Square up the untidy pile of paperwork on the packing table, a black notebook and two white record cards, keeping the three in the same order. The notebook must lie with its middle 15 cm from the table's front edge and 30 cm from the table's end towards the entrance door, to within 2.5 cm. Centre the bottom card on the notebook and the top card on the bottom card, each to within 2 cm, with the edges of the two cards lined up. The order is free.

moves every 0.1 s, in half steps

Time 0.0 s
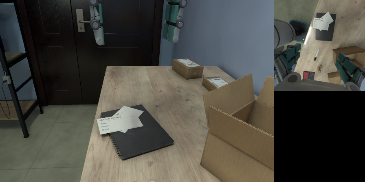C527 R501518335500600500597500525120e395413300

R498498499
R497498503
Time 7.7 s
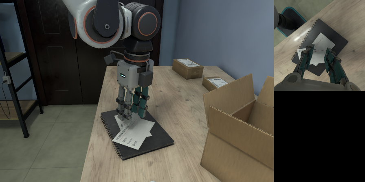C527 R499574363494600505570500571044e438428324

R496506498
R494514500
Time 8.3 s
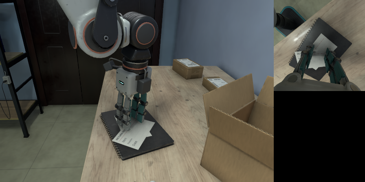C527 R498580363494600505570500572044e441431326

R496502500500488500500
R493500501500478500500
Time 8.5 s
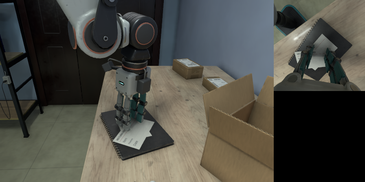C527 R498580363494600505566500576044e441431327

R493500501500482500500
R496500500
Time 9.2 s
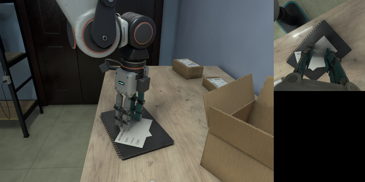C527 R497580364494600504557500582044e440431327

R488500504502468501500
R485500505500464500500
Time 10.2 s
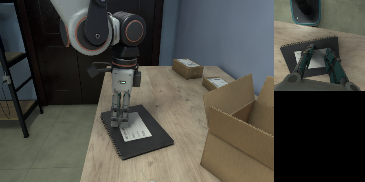C527 R490580365492600500500500600044e438430329

R497478497502498501500
R499472493500510500500
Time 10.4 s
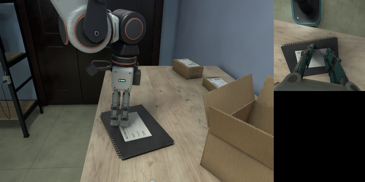C527 R490578365492600500498500600044e436429328

R499474487500520500507
R498484478501536498500
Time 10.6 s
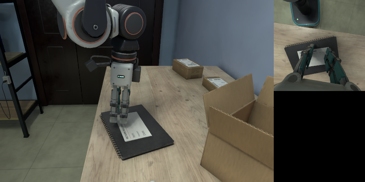C527 R490575364492600501506500600044e434427326

R500494470499552497513
R499500467499562497500
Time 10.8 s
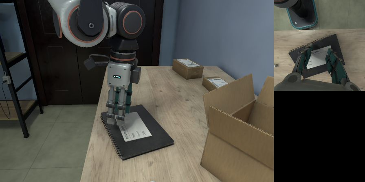C527 R490574361493600502525500597058e434426324

R499500465499564497506
R499498465499564497500
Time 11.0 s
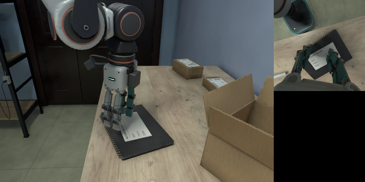C527 R490575358495600503548500588064e433426322

R498498464499566497505
R497500466498566499500
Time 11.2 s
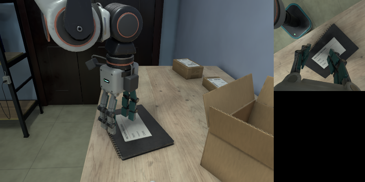C527 R490575354497600504568500573070e433425321

R499500467498564499506
R501502466496564498500
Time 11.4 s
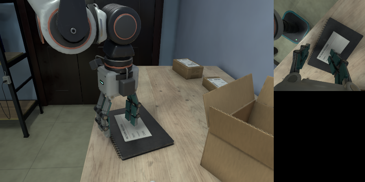C527 R490575350498600504584500554076e433425319

R499500465496564498505
R499500467498564499500
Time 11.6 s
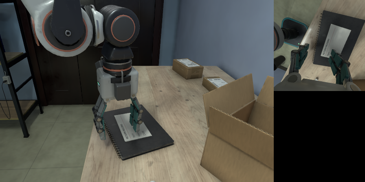C527 R490575347499600503595500531082e433424318

R499500467498564499506
R499502465498564499500
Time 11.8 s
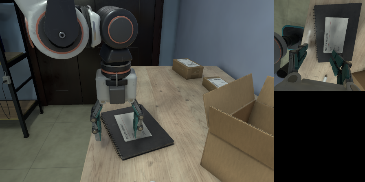C527 R490576343500600503600500507088e433424317

R499502467497564501508
R499502467497564501500
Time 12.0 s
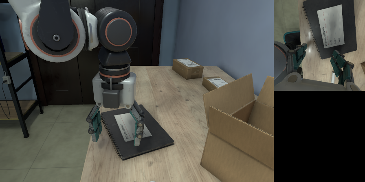C527 R490576340500600502598500482096e433424316

R500502468496560500500
R499500476497546501500
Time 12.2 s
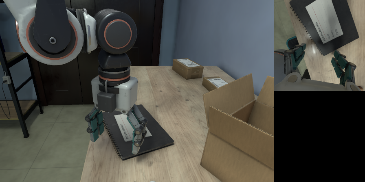C527 R491577336500600501592500460096e434424315

R498500484500532500500
R498498490500516500500
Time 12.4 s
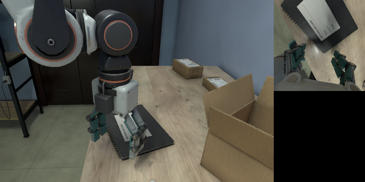C527 R491577334500600501586500448096e434424314

hold
R498498499
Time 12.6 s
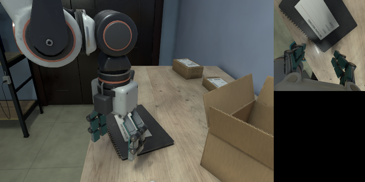C527 R490577334500600500585500447096e434424314

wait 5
R498498499
hold
hold
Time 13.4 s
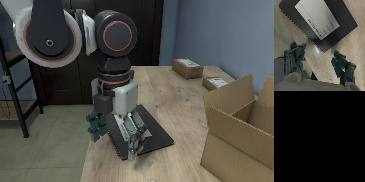C527 R490577334500600500585500447096e434424314

R498498499
R498502499
R498516499
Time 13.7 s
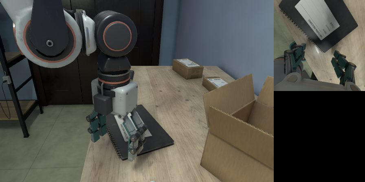C527 R490577334500600500585500447096e434424314

R498530499
R500532500
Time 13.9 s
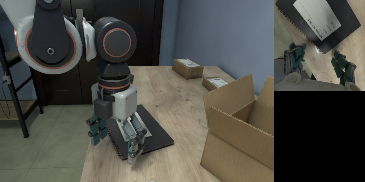C527 R490581334500600500585500447096e438426316

R499526502
R502514505
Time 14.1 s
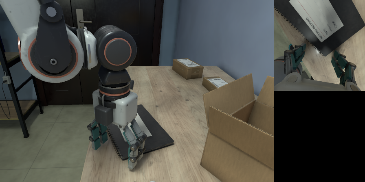C527 R490584335500600500585500447096e441429317

R505504509
R504498512
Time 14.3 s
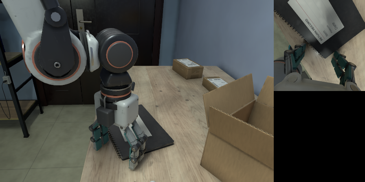C527 R491585336500600500585500447096e443429318

R499496517
R496496526500502500500
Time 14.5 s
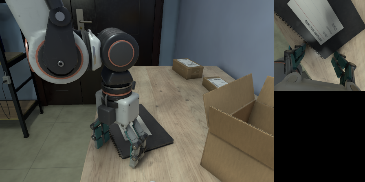C527 R491585337500600500585500447096e442430319

R490498539500506500500
R486498555500508500500
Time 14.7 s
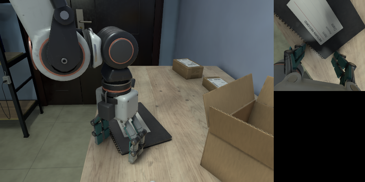C527 R490585342500600500583500445097e442430321

R485498567500508500500
R485498572500510500500
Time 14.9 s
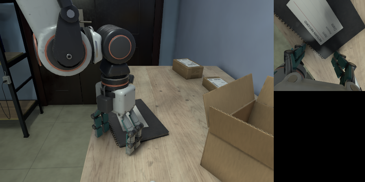C527 R489585349500600499581500442096e441430325

R486498574503510499500
R486498574503510499500
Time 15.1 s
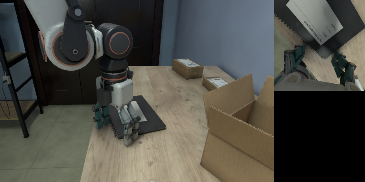C527 R488585357500600499579499438096e439431329

R488498575502510501500
R490498576502510501500
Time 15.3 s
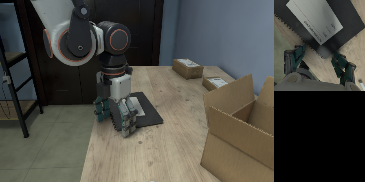C527 R486585366500600499576499435096e438432333

R493498575502510501500
R495498574502510501500
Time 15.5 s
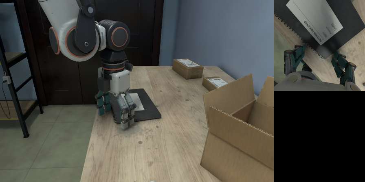C527 R485585374500600499573499432097e437433337

R495496574502510501500
R497496575502510501500
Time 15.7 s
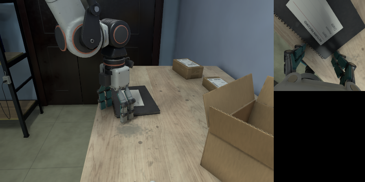C527 R485585383500600499570499429096e437434340

R499498575503510499500
R501498576503510499500
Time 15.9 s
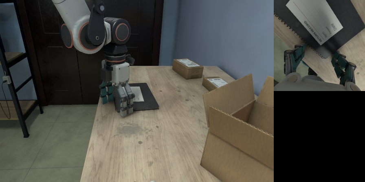C527 R485585391500600499567499426096e436436344

R502498574502510501500
R502498568502510501500
